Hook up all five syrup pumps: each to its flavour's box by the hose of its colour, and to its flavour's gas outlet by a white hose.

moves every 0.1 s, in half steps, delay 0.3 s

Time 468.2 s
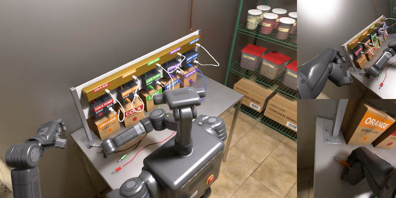C540 R419778454476597498491500600007t518530606i518560608m506543574r490540566l478539559e504721464 L412663390518588544516541410018t517476606i517430608m506456574r490460566l479461560e410694303

Rt501503499i501496499m500500497r500500497
Rm500500497r500500497l500500498
Rt500503498m500500497r500500497l500500498
Rt500505496i501493496m500500497l500500498
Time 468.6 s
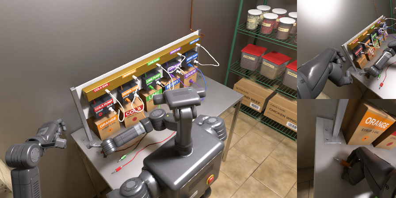C540 R419778454476597498491500600004t517532606i518559606m506544570r490540562l479539556e504721464 L412663390518588544516541410018t517476606i517430608m506456574r490460566l479461560e410694303

Rt500507495i501491495m500500497r500501498l500501498
Rt500506496i501492496m500500497r500501498l500501498
Rt500502498i501495499
Rm500501498r499501499l500501499
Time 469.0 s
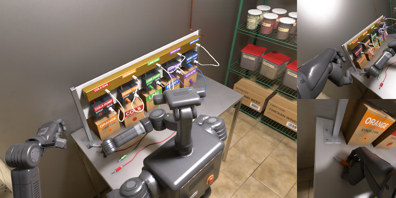C540 R419778454476597498491500600004t518533606i519560607m506544566r490540559l479540553e504721464 L412663390518588544516541410018t517476606i517430608m506456574r490460566l479461560e410694303

Ri501495498
Rm500501499r500501499
hold
Rt500501499i500497499
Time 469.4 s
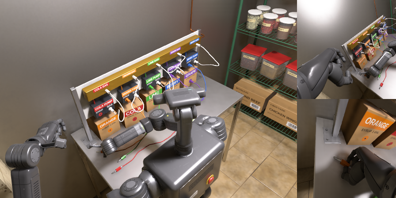C540 R419778454476597498491500600004t518533606i518560607m506544563r490541557l478541551e504721464 L412663390518588544516541410018t517476606i517430608m506456574r490460566l479461560e410694303

Rt500500501i500500501
Rt500499500i500501500r499500500
Rt500498500i500501500
Rt500497500i500502499
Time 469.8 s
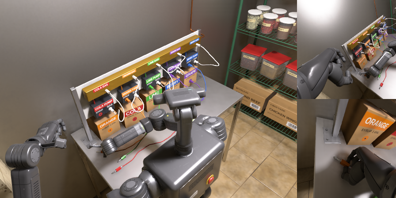C540 R419778454476597498491500600005t518533606i518560607m506545562r490542556l478541551e504721464 L412663390518588544516541410018t517476606i517430608m506456574r490460566l479461560e410694303

Rt500497501i500502500
Rt499491502i499508500m500499505r500500502l500499503
Rt499490502m500498507r500499506
Rt498490501m500499508r500499505l501497504
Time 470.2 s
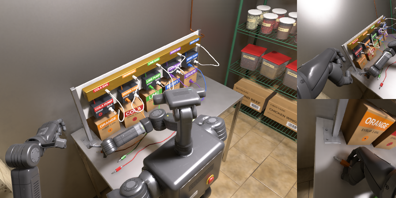C540 R419778454476597498491500600008t518531606i518562607m506545562r490541556l478541551e504721464 L412663390518588544516541410018t517476606i517430608m506456574r490460566l479461560e410694303

Rt499494500m500500506l501499504
Rm500500504r500500502l501499504
Rt499498500m500500503r500500502l500501503
Rt499499500r500500502l500500502
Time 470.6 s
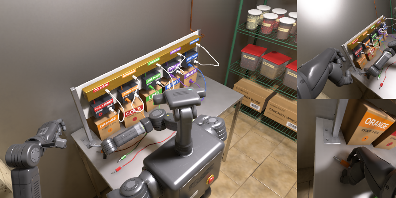C540 R419778454476597498491500600019t517522607i517570607m506543569r490540561l478540554e504721464 L412663390518588544516541410018t517476606i517430608m506456574r490460566l479461560e410694303

Rt499500500r500500502
Rt499501500r500500502
hold
R502502501t500503500
Rt500505499i500495498m500500499
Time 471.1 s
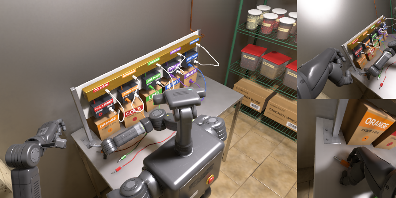C540 R419778454476597498491500600021t517521606i517570607m506543574r490540565l478539559e504721464 L412663390518588544516541410018t517476606i517430608m506456574r490460566l479461560e410694302

Rt501511498i502489496m500500497r500500497l501501498
Rt501514496i502486494
Rt500498501i499505502m500500502r500500501l500500501
Rt499492503i498508504
Rt500498502i500498502m500500501r500500501l500500501
Rt501507499i502488497m500500497r500500497l501500497
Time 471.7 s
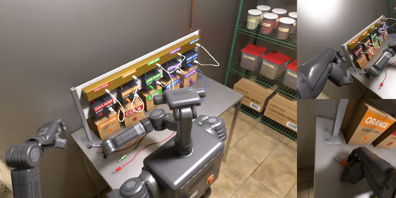C540 R419779454476597498491500600007t517530604i519561604m506543572r490540563l479540557e504721464 L412663390518588544516541410018t517476606i517430608m506456574r490460566l479461560e410694303

R503500499t501513496i503484493
Rt501513495i502487494m500500497r500500497l501500497
Rt501513495m500500497r500500497l501500498
Rt501512496i501491498m500500497l500500498
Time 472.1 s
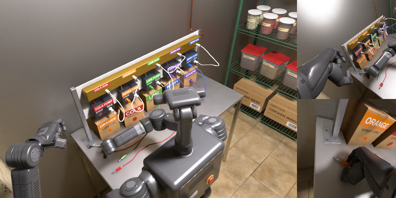C540 R419779454476597498491500600008t517529605i518561606m506543573r490540564l479539558e504721464 L412663390518588544516541410018t517476606i517430608m506456574r490460566l479461560e410694303

Rt502513494i502490496m500500497r500501497l500500498
Rt501512494i502489495m500500497l500500498
Rm500500497r500501497l500501498
Ri502488494m500500497
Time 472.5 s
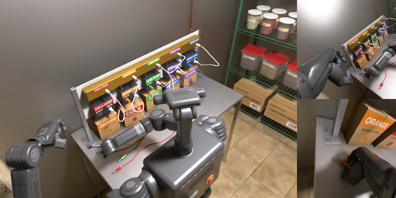C540 R419778454476597498491500600004t518532606i519558606m506543569r490540561l479539555e504721464 L412663390518588544516541410018t517476606i517430608m506456574r490460566l479461560e410694303

hold
R504498502t501511493m500501498r500501499l500501499
R511482497e501486507
R522464491
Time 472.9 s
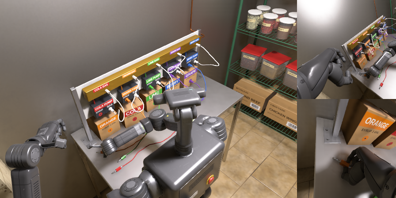C540 R419778454476597498491500600003t518533606i518558606m506543565r490541557l478540552e504721464 L412663390518588544516541410018t517476606i517430608m506456574r490460566l479461560e410694303

R534450486t500506495i501492496m500501499r500501499l500501499
R546450485t500502497i501496498
R554450487496502503500t500504497i501494498
R564454490492506503500t500505496i501492497
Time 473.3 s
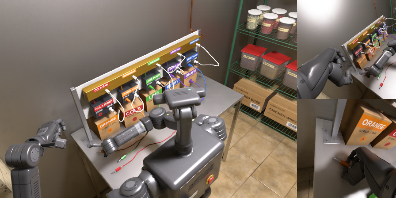C540 R421775453476597498491500600004t518533606i518558606m506544563r490542557l478541551e505719466 L412663390518588544516541410018t517476606i517430608m506456574r490460566l479461560e410693302

R573456493484512505500t501507496i502490496e540496541
R582458493478516507500t500509494i502489494e547496544
R586462495473520509500t501510494i503488494e554488548
R588466496470522509500t501511493e560494545
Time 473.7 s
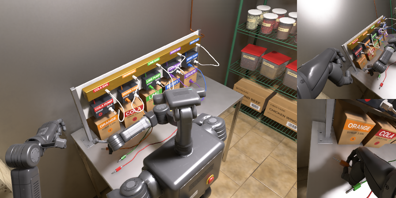C540 R432765450474597496493502600005t518533606i518559607m506545562r490543556l478542551e510717473 L412663390518588544516541410018t517476606i517430608m506456574r490460566l479461560e410693302

R583472496470522509500t502514492i502485493e562510537
R579480496469522509500e564524528
R569486497468524510500
R562488498468524510500
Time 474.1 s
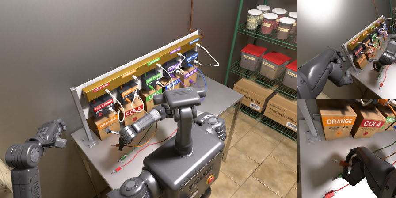C540 R448757448467593483505520598004t517533606i523558607m506545562r490543556l478542551e522715483 L412663390518588544516541410018t517476606i517430608m506456574r490460566l479461560e410693302

R557492498470524509500
R553496498470524509500t501509494i502489495
R546500499469524511500t501508495i502490496
R541502499472526510500t500505496i501492497
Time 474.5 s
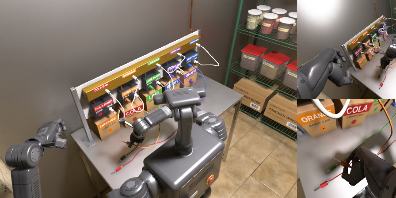C540 R463753447456585470519541589004t518533606i518558607m506545562r490543556l478542551e536721488 L412663390518588544516541410018t517476606i517430608m506456574r490460566l479461560e410694302

R534506500474528511500
R525508499474528511500
R513512502474526511500
R501516503472526510500e538556470
